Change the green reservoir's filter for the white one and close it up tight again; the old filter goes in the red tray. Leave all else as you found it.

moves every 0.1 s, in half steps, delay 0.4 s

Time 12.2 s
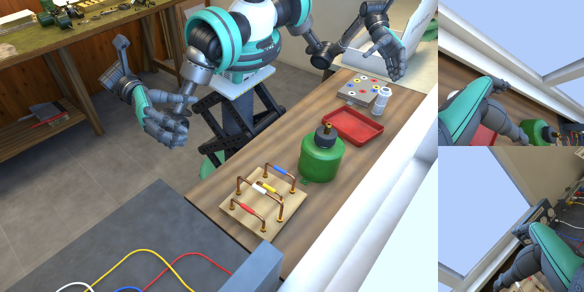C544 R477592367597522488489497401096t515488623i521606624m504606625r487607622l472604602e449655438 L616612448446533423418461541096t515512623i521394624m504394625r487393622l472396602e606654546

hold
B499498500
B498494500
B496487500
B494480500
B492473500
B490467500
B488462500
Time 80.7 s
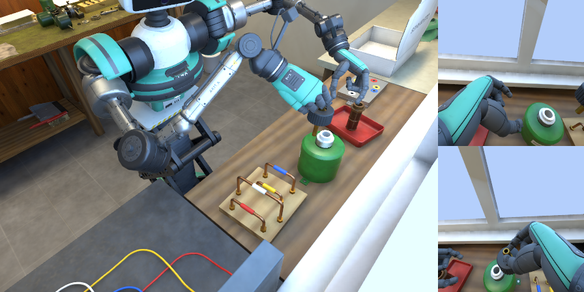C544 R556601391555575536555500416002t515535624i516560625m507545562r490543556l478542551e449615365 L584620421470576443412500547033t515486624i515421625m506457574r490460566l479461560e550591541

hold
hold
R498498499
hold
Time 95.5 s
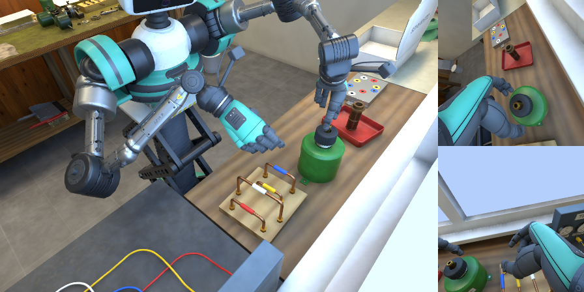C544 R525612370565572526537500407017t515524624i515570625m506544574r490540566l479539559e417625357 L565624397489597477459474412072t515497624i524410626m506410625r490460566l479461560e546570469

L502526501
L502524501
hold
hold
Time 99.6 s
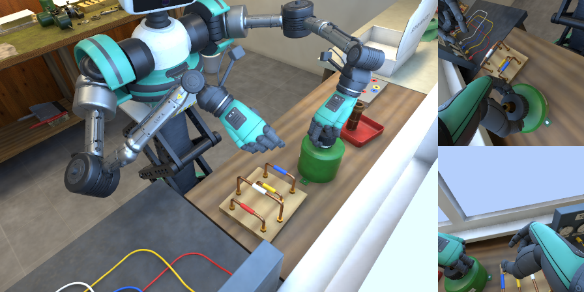C544 R526612370565572526537500407017t515524624i515570625m506544574r490540566l479539559e417625357 L565635397524597510586474543053t517487624i524419625m506419625r490457556l478458551e555588479

L498498503503564500500t498471494
L497498500501534498500t498470494
L497500500
L497498500501502498500
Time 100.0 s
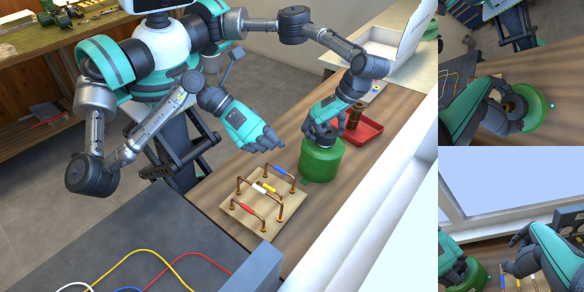C544 R525612370565572526537500407017t515524624i515570625m506544574r490540566l479539559e417625357 L565635397524597491592474470053t517487624i524418625m506419625r490457556l478458551e550588468

Lt498472494
hold
Lt499475495i499512499m500513497
Lt499489499i499505500m500506499
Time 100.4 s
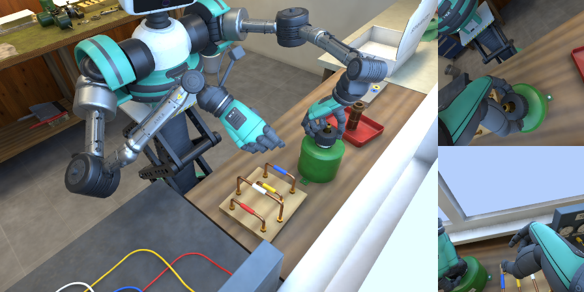C544 R526612370565572526537500407017t515524624i515570625m506544574r490540566l479539559e417625357 L565635397521597484579474444053t516487625i524418626m506419625r490457556l478458551e549588466

Lt500501500i500499500m500499500
Li500499500
Lt500501500i500498500m500498500
Lt499501500i500498500m500498500
Lt499503500i500496500m500496500
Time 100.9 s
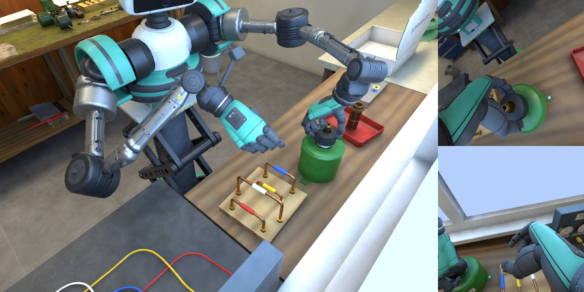C544 R526612370565572526537500407017t515524624i515570625m506544574r490540566l479539559e417625357 L565635397520597485579475444054t516488625i524418626m506419625r490457556l478458551e549588465

Lt499508500i500492500m500493500r500500503l501502502
Li499495500m500495500r500501504l501503503
Lt499504500i499498500r500502507l500501504
L500500500t499500500r500501504l500501503
L500500500500484500500i500501500r500499503
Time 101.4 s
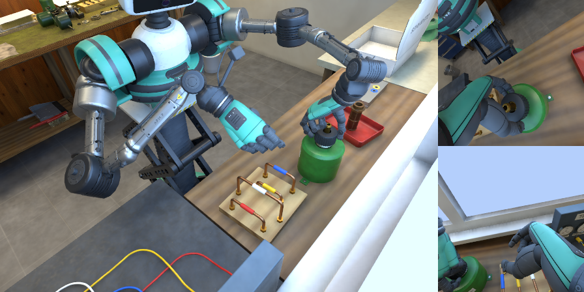C544 R525612370565572526537500407017t515524624i515570625m506544574r490540566l479539559e417625357 L565635397521597485579474444062t516491625i524414626m506415625r490457556l478458551e549588465

L498500499500462500500r500500502l500500502
L498500499500432500500r500500502l501500502e511498524
L498500496500406500500
L501498496500390500500r500500502l501500502
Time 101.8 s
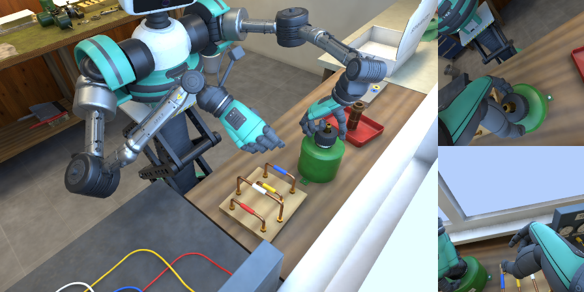C544 R525612370565572526537500407017t515524624i515570625m506544574r490540566l479539559e417625357 L565635397521597485579474445071t515497625i524410626m506411625r490459562l478461556e549588466

L501500496500386500500r500501501e524500553
L501498496497384500500r500501501l500500502
L502498497497384500500e523486564
L502498497497384500500
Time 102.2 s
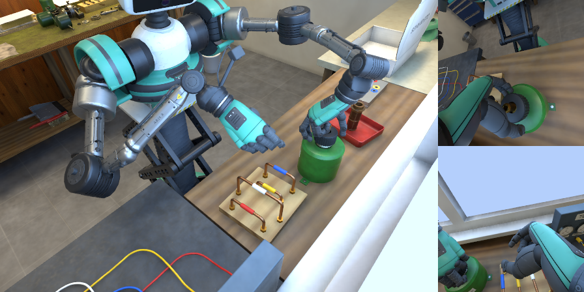C544 R525612370565572526538500407017t515524624i515570625m506544574r490540566l479539559e417625357 L565635397526597498596474490071t515496625i524411626m506411625r490459564l479461558e551588469

L504498498500386500500
L504500498499386502500e508474547
L504498498497384500500
L506498499498384499500
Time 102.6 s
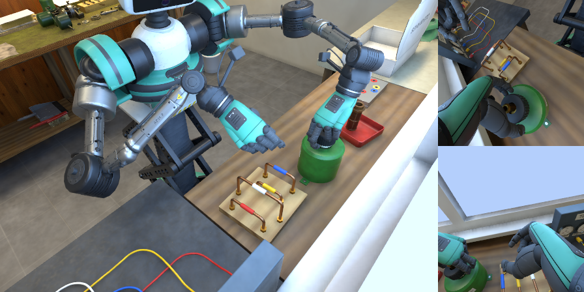C544 R526612370565572526538500407017t515524624i515570625m506544574r490540566l479539559e417625357 L565635397520596517574474562071t515496625i524411626m506411625r490460566l479461560e555587480

L503496500500384500500
L503498500499384502500e490462502
L503498502499384502500
L503498502500384500500
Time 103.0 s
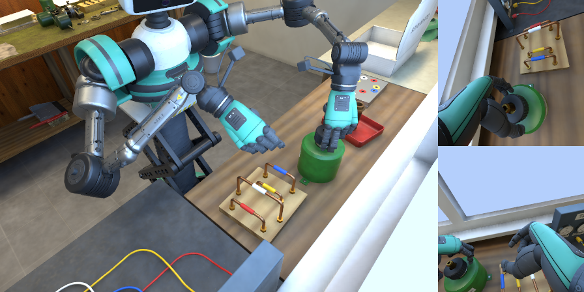C544 R525612370565572526537500407017t515524624i515570625m506544574r490540566l479539559e417625357 L565635397502597526508474596071t515496625i524411626m506411625r490460566l479461560e557582490

L502500504500384500500e484470469
L502500504500384500500
L500498503500384500500
L499500504500384500500e480488448
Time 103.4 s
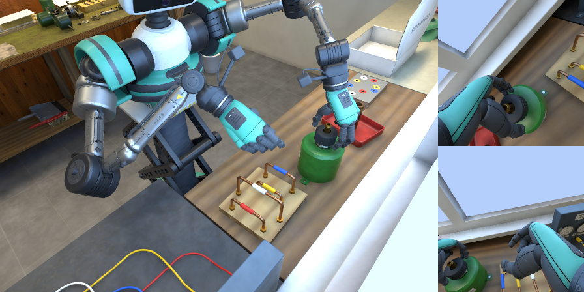C544 R525612370565572526537500407017t515524624i515570625m506544574r490540566l479539559e417625357 L565635397483597520437474573071t515496625i524411626m506411625r490460566l479461560e556575491

L498500506500384500500
L498498506500386500500e478496444
L496500505500386500500
L495500503500384500500e478508447
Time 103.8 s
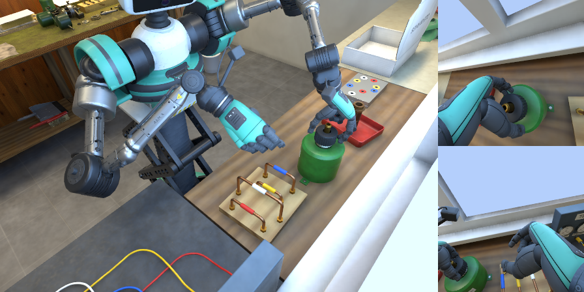C544 R525612370565572526537500407017t515524624i515570625m506544574r490540566l479539559e417625357 L565635397474597502404474507071t515496625i524411626m506411625r490460566l479461560e553571485

L495500503499384502500
L496500502499400502500
L498500503502424501500e490514471
L499500502502454501500
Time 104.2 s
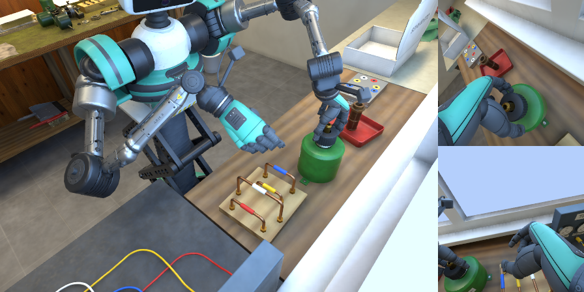C544 R525612370565572526537500407017t515524624i515570625m506544574r490540566l479539559e417625357 L565635397481597483427475436071t515496625i524411626m506411625r490460566l479461560e549570475

L499498502500480500500
hold
L500500500
hold
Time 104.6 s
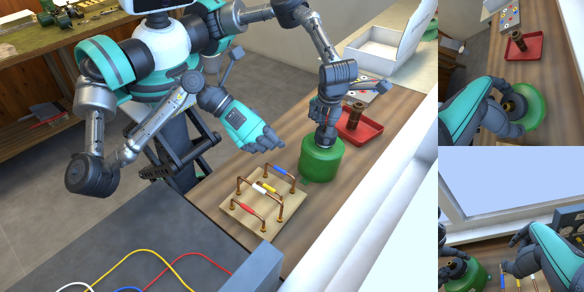C544 R525612370565572526537500407017t515524624i515570625m506544574r490540566l479539559e417625357 L565635397495597475479475406071t515496625i524411626m506411625r490460566l479461560e546573467

hold
hold
Lt500501500m500501500
Lt500495500i500505500m500507500
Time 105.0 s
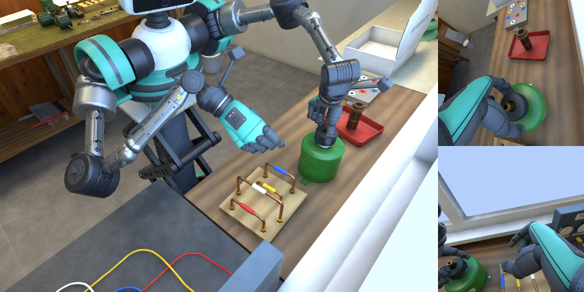C544 R525612370565572526537500407017t515524624i515570625m506544574r490540566l479539559e417625357 L565635397496597475484474405071t515496625i524411626m506411625r490460566l479461560e545573467

Lt500490500i500511500m500512500
Li500511500
Lt500495500i500499500m500501500
Lt501491499i499504499m500506498r500500499l500500499
Lt502472495i499513498m500514496r500500497l501500497
Lt504458488i498523496m500523493
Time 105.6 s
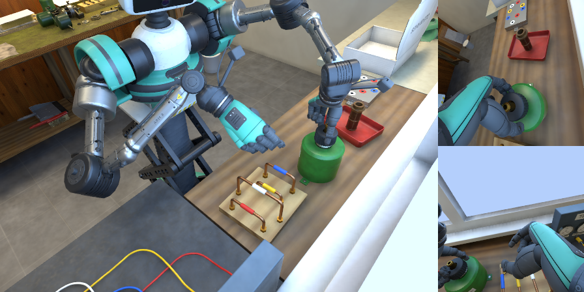C544 R525612370565572526537500407017t515524624i515570625m506544574r490540566l479539559e417625357 L565635398496597475483474405058t515490625i524416626m506417626r490460566l479461560e545573466

Lr500500497l501499497
L500498500500516500500t504457486i498527495m499527492r500500497l501500497
L501498498500538500500t504460488i498525496m499526493l501500498
L504498498497568500500t503464490i498523497m500523495r500500497l500500498
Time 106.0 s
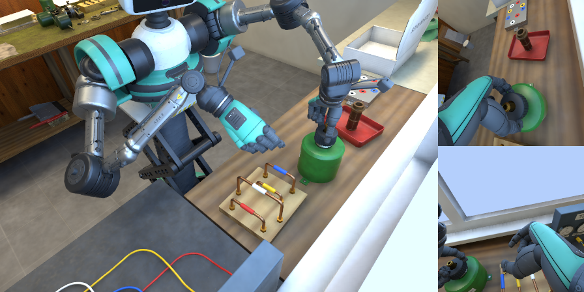C544 R525612370565572526537500407017t515524624i515570625m506544574r490540566l479539559e417625357 L565635397496597475483475405054t515486624i524417625m506418625r490460564l479461558e545573466

L505498497497594500500t502469492i498519497m500520495l500500498e512480536
L505498494497610500500t501475495i499516498m501517496r500499497l500500498
L503498493497616500500t501479496i499513498m501514497l500499498
L503498493497616500500t501483497i499512499m501513497r500499498e522494553
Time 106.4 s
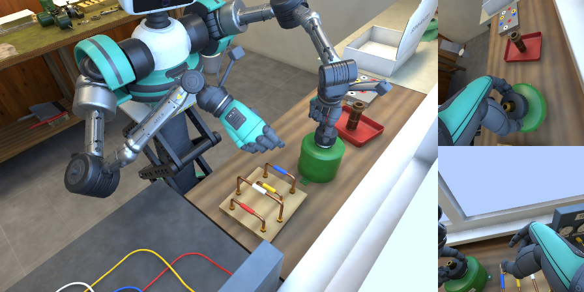C544 R525612370565572526537500407017t515524624i515570625m506544574r490540566l479539559e417625357 L565635398492597477468476409052t515485625i524418625m505419625r490460561l479461555e546573467

L502498491499616502500t502484498i499511499m500512498r500499498l500499499e520498552
L500498490500616500500t502483498i499511499m500513498l500499499e519502553
L498496490497618500500t503476496i499513499m500515497r499499499e520508552
L495496491497618500500t504470494i499516498m500517496r499498499l500499499
